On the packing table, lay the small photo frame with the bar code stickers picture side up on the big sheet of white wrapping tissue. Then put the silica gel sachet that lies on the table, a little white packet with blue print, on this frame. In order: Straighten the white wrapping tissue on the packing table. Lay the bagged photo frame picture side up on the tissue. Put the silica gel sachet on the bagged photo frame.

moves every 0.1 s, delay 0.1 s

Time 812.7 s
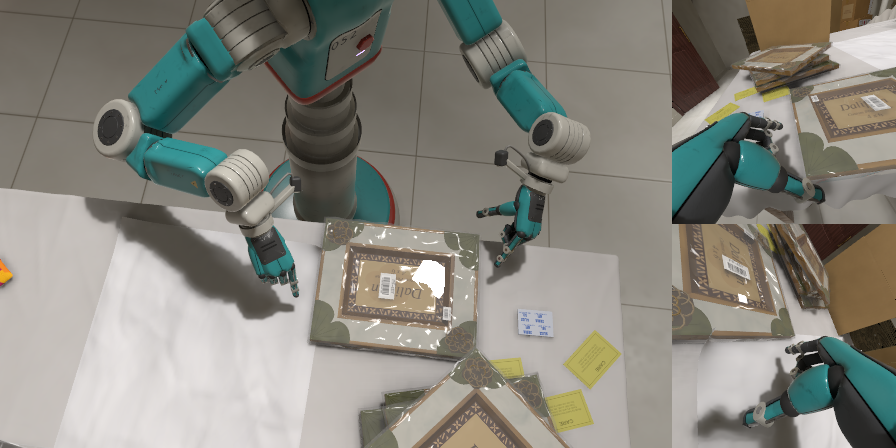C567 R479704317501600499547499412047t510492581i510569582m504529549r493526544l486526540e427685361 L552704328438577485478501598047t510508581i510431582m504471550r493474544l486475540e558693400

hold
R499502500
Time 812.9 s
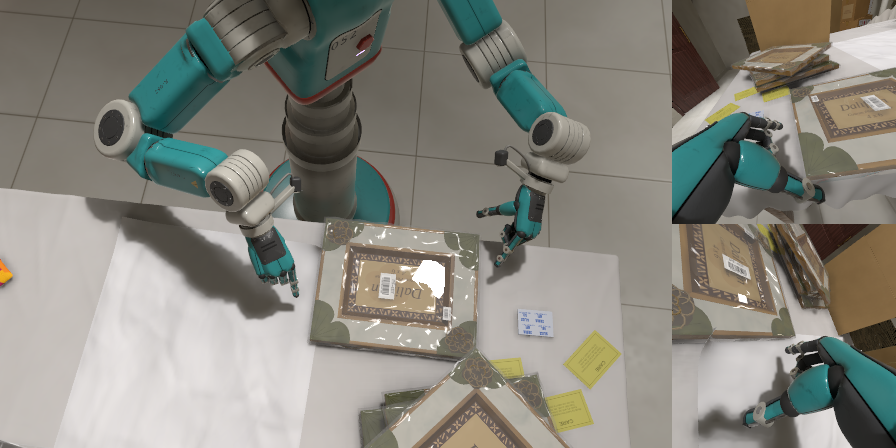C567 R479705317501600499547499412047t510492581i510569582m504529549r493526544l486526540e427686361 L552703328438577485478502598047t510508581i510431582m504471550r493474544l486475540e558693400

R499505499
R499509500
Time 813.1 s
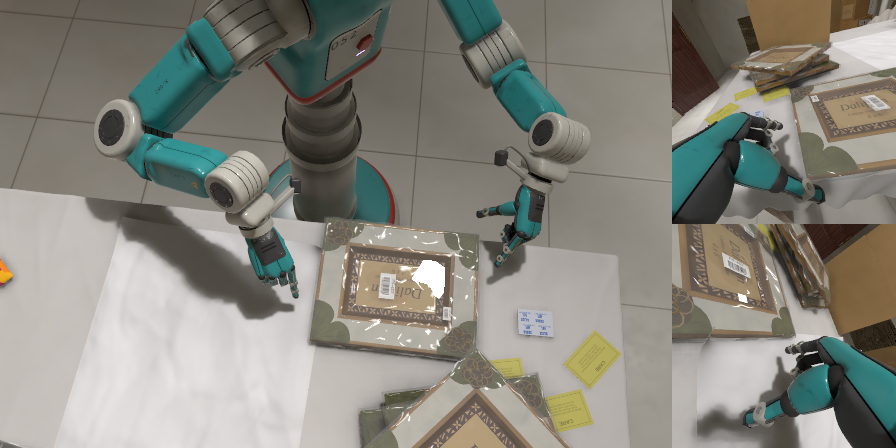C567 R479705316501600499547499412047t510492581i510569582m504529549r493526544l486526540e427686361 L552704328438577485478502598047t510508581i510431582m504471550r493474544l486475540e558693400

R500511501
R500510501
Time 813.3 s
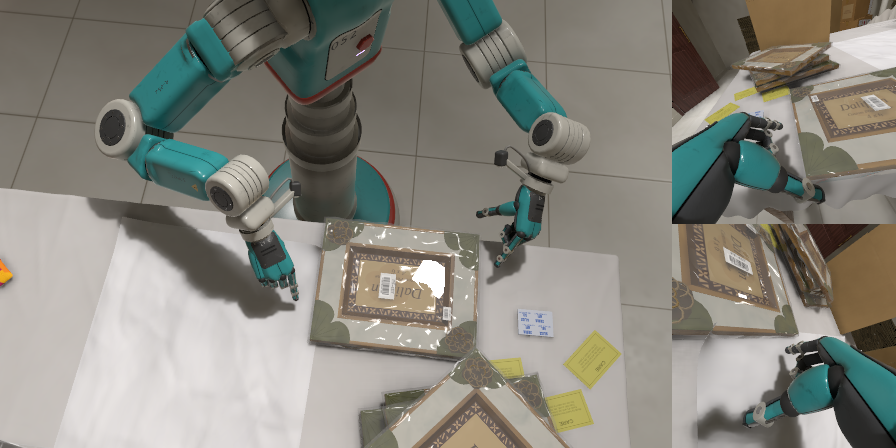C567 R479707316501600499547499412047t510492581i510569582m504529549r493526544l486526540e427686362 L552704328438577485478501598047t510508581i510431582m504471550r493474544l486475540e558693400

R500507501
R499506501
